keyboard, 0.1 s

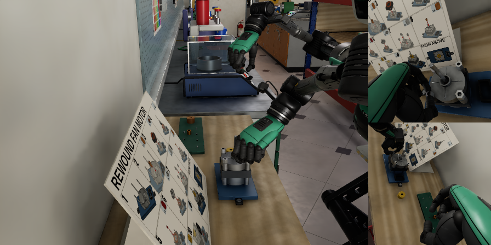R 192 271 1045, 1 100 0, -72 1 -69, 8, tips 17 30 107, 18 64 108, 6 43 74, -10 40 66, -21 39 59. L 152 427 728, -8 99 7, 88 4 46, 1, tips 17 -35 106, 19 -58 108, 6 -43 71, -10 -40 63, -21 -39 56. Base. Camera 1363, -1 39 92, 100 3 0

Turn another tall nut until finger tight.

L> k1 e9 j1 x1 middle 0 0 -2 ring 0 0 -1
